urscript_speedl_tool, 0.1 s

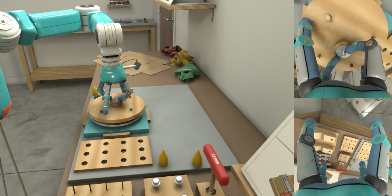R -270 104 202, 0 100 0, 40 0 92, 126, tips 0 -73 123, 72 0 123, 0 72 123, -72 0 123. L -112 342 670, 0 100 0, 97 0 -26, 20, tips 0 16 109, 79 0 120, 0 -18 110, -79 0 120. Base. Camera 425, -1 45 89, 100 2 0

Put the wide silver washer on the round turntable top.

speedl(in_tool([0.000, 0.000, 0.000, 0.00, 0.00, 0.00]), a=5) # right
rq_move(0) # right
set_thumb([0.000, 0.000, 0.000]) # right
set_index([0.000, 0.000, 0.000]) # right
set_middle([0.000, 0.000, 0.000]) # right
set_ring([0.000, 0.000, 0.000]) # right
speedl(in_tool([0.000, 0.000, 0.000, 0.00, 0.00, 0.00]), a=5) # left
rq_move(198) # left
set_thumb([0.000, 0.049, 0.010]) # left
set_index([0.059, 0.000, -0.039]) # left
set_middle([0.000, -0.049, 0.011]) # left
set_ring([-0.078, 0.000, -0.050]) # left
set_base([0.000, 0.000, 0.00])
